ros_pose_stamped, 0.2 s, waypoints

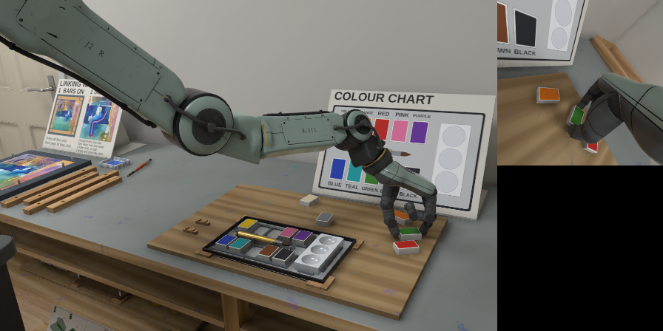R 529 -580 855, -8 -4 -100, 18 -98 2, 25, tips 19 25 149, 20 85 150, 8 53 89, -13 49 79. Camera -428 -471 1348, 91 23 -33, 21 -97 -8
pose: {position: {x: 0.5286, y: -0.5796, z: 0.8549}, orientation: {x: 0.995, y: 0.090, z: -0.042, w: 0.014}}
gripper: {position: 0.0246}
thumb: {thumb_x: 0.0194, thumb_y: 0.0250, thumb_z: 0.1486}
index: {index_x: 0.0199, index_y: 0.0850, index_z: 0.1500}
middle: {middle_x: 0.0084, middle_y: 0.0525, middle_z: 0.0889}
ring: {ring_x: -0.0133, ring_y: 0.0486, ring_z: 0.0788}

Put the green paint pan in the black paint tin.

pose: {position: {x: 0.5287, y: -0.5798, z: 0.8582}, orientation: {x: 0.995, y: 0.090, z: -0.042, w: 0.014}}
gripper: {position: 0.0090}
thumb: {thumb_x: 0.0203, thumb_y: 0.0350, thumb_z: 0.1468}
index: {index_x: 0.0205, index_y: 0.0767, index_z: 0.1483}
middle: {middle_x: 0.0084, middle_y: 0.0525, middle_z: 0.0856}
ring: {ring_x: -0.0133, ring_y: 0.0486, ring_z: 0.0759}
